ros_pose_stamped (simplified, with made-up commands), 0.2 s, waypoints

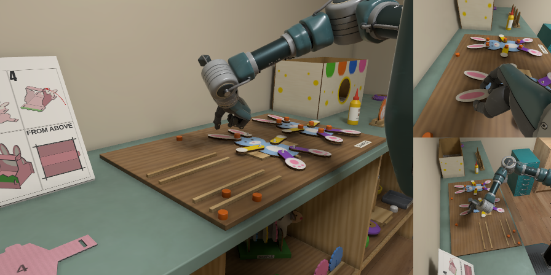R 643 -259 67, 56 -12 -82, -21 -98 0, 16, tips 15 25 124, 15 70 125, 6 44 73, -10 41 62, -21 39 57. Base. Camera 19 417 312, 69 -66 -30, -69 -72 1
pose: {position: {x: 0.6429, y: -0.2593, z: 0.0668}, orientation: {x: 0.949, y: -0.100, z: 0.298, w: 0.033}}
gripper: {position: 0.0165}
thumb: {thumb_x: 0.0149, thumb_y: 0.0251, thumb_z: 0.1238}
index: {index_x: 0.0149, index_y: 0.0696, index_z: 0.1250}
middle: {middle_x: 0.0064, middle_y: 0.0436, middle_z: 0.0725}
ring: {ring_x: -0.0101, ring_y: 0.0410, ring_z: 0.0623}
little: {little_x: -0.0214, little_y: 0.0386, little_z: 0.0570}
base: {forward: 0.0000, left: 0.0000, turn_left: 0.000}

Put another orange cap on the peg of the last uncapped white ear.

pose: {position: {x: 0.7213, y: -0.1916, z: 0.0558}, orientation: {x: 0.954, y: -0.026, z: 0.300, w: 0.011}}
gripper: {position: 0.0161}
thumb: {thumb_x: 0.0150, thumb_y: 0.0249, thumb_z: 0.1239}
index: {index_x: 0.0156, index_y: 0.0685, index_z: 0.1250}
middle: {middle_x: 0.0063, middle_y: 0.0439, middle_z: 0.0730}
ring: {ring_x: -0.0101, ring_y: 0.0409, ring_z: 0.0649}
little: {little_x: -0.0212, little_y: 0.0389, little_z: 0.0576}
base: {forward: -0.0002, left: -0.0008, turn_left: 0.000}
